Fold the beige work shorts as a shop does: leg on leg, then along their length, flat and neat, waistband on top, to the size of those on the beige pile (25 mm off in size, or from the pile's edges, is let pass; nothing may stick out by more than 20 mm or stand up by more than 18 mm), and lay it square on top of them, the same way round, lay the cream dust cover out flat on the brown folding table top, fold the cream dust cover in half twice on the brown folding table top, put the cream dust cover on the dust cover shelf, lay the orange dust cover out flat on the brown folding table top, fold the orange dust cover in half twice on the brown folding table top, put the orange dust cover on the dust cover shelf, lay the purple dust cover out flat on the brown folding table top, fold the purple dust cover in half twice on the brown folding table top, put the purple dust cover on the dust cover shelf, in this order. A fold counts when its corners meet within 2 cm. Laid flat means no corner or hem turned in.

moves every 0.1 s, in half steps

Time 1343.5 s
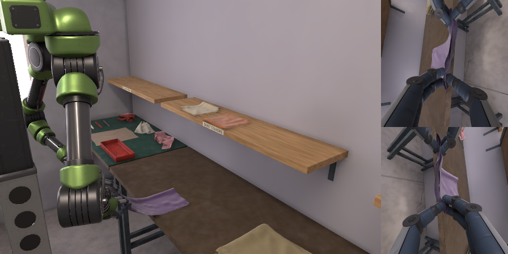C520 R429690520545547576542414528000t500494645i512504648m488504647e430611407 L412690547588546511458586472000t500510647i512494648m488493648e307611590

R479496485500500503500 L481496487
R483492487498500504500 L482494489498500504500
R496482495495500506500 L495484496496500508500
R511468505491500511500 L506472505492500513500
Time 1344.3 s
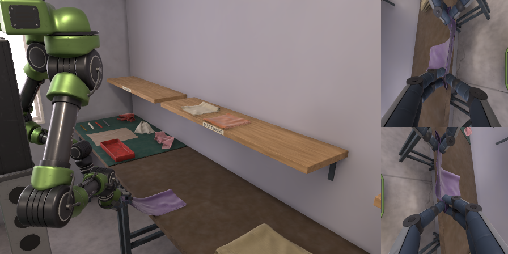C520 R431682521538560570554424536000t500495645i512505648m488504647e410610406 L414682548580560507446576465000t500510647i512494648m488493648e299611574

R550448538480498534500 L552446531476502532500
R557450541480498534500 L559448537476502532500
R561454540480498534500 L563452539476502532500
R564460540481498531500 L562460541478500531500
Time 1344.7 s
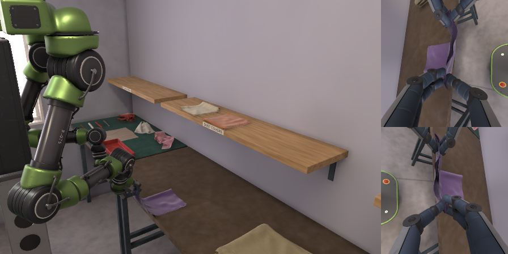C520 R439675527525573564566439543000t500495645i512505648m488504647e393618423 L422675553568573498434561457000t500510647i512495648m488493648e308619552

R565464542483500527500 L564466545482500526500
R565472542487500519500 L564472545487500519500
R565478542491500514500 L564480545492500513500
R565486542 L564488545496500508500
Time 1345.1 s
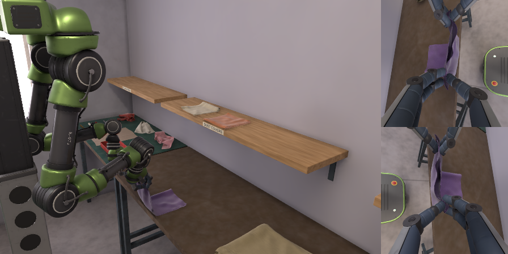C520 R449671533517579558572450547000t500495645i512505648m488504647e397626441 L432671560560579493428550453000t500510647i512495648m488493648e327627549

R566494543496500505500 L564494545497500507500
R564502545497500502500 L565502542
R563508543 L565508542
R562514541497500502500 L562516541500500503500
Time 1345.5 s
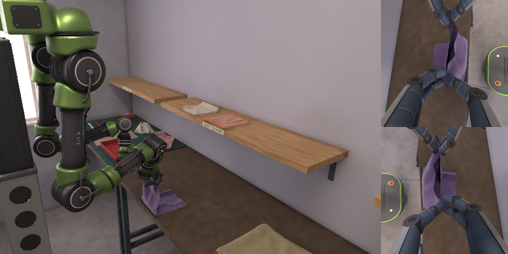C520 R459671540515581557573452548000t500495645i512505648m488504647e405630453 L443671567558581492427548452000t500510647i512495648m488493648e341630552

R553516536 L554516537
R535512524 L535512524500500503500
R518506511 L518506511
hold
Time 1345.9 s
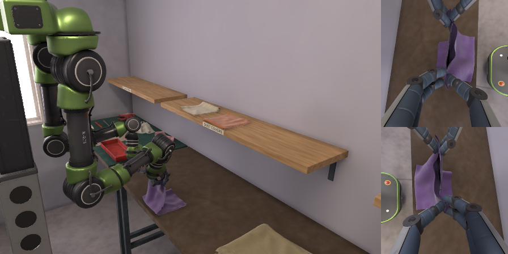C520 R465673544514581557573453549000t500495645i512505648m488504647e411631459 L449673571557582491426547452000t500510647i512495648m488493648e349631554

hold
hold
hold
hold
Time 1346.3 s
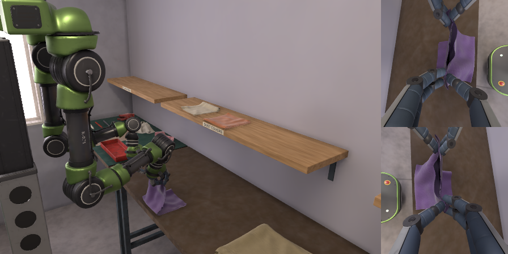C520 R465673544515581557573453549000t500495645i512505648m488504647e411631459 L449673571557582491426547452000t500510647i512495648m488493648e349631555

hold
hold
L496498498499500498500
hold
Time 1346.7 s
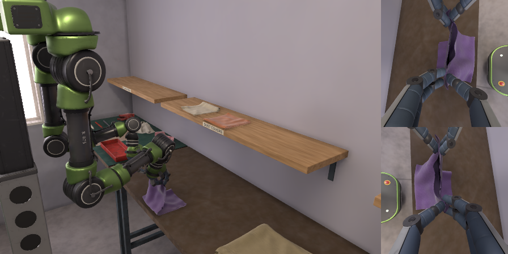C520 R465673544515581557573453549000t500495645i512505648m488504647e411631459 L449673571557581491426547452000t500510647i512495648m488493648e349631555

hold
hold
hold
hold
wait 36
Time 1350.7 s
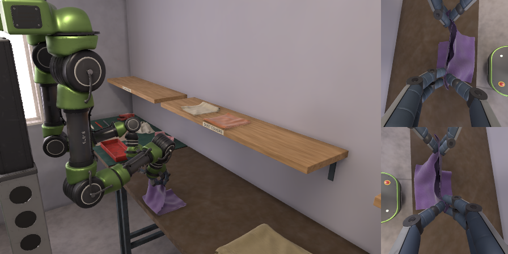C520 R465673544515581557573453549000t500495645i512505648m488504647e411631459 L448673571558581491426547452000t500510647i512495648m488493648e349631554

hold
hold
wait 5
R522512514500500503500 L525512511
R547526528498500504500 L549526524500500503500
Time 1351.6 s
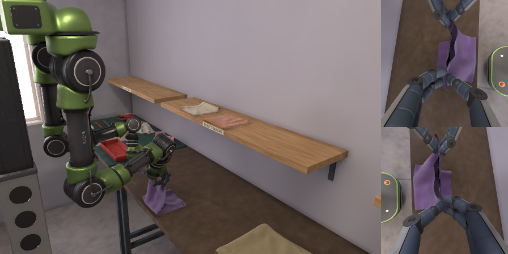C520 R467674545514581556574453549000t500495645i512505648m488504647e412631460 L450674571558581491426547452000t500510647i512494648m488493648e350631555

R563538536497500507500 L565538532497500507500
R564546537494500509500 L566546533493500510500
R559552534491500514500 L561552533489500515500
R551556530487500519500 L553556528487500519500
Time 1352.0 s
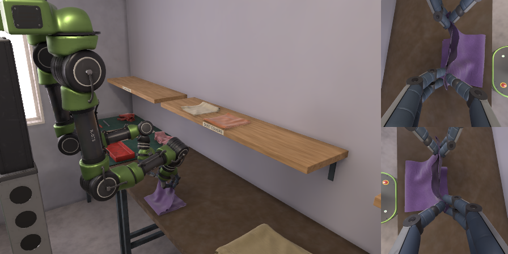C520 R477682551509584554576459550000t500495645i512505648m488504647e421631469 L460682577553584487423540450000t500510647i512494648m488493648e362631560

R543560526484500522500 L545560524486500522500
R538564522483500525500 L539564523485500523500
R534566520482500526500 L532566521483500527500
R527566517482500526500 L527566517483500527500
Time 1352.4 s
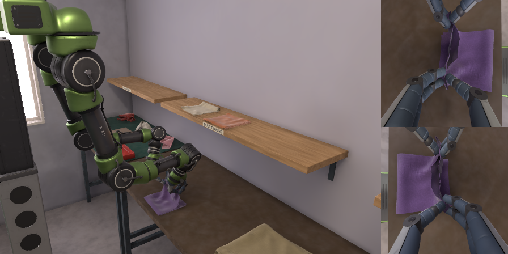C520 R483692554497589546581475554000t500495645i512505648m488504647e433628480 L467692580541589480419525447000t500510647i512495648m488493648e377628566

R518554511483500525500 L518554511485500523500
R510540507487502519500 L510540507487498519500
R504530502489502515500 L504530505490498517500
R501526502489500513500 L501524504491500514500
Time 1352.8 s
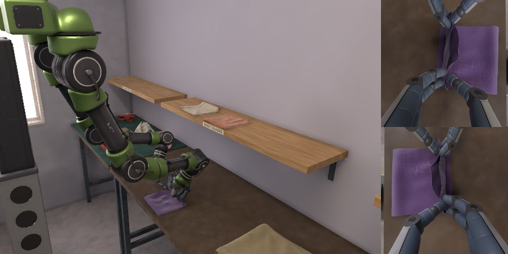C520 R485699556488591539583488554000t500495645i512505648m488504647e442625488 L468700581531591474417512445000t500510647i512495648m488493648e388624571

R501524502491500511500 L501524502492500513500
R504522502491500511500 L502522503492500513500
R503516500494500509500 L501516502
hold
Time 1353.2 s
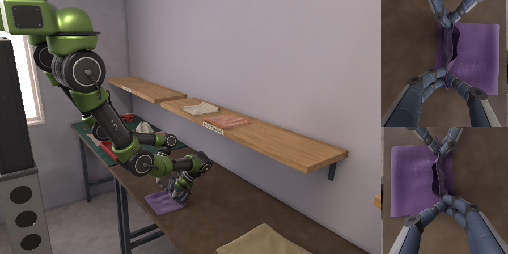C520 R485703556482592535583495555000t500495645i512505648m488504647e448621492 L469703582525592470417505445000t500510647i512495647m488493648e395620575

hold
hold
hold
hold
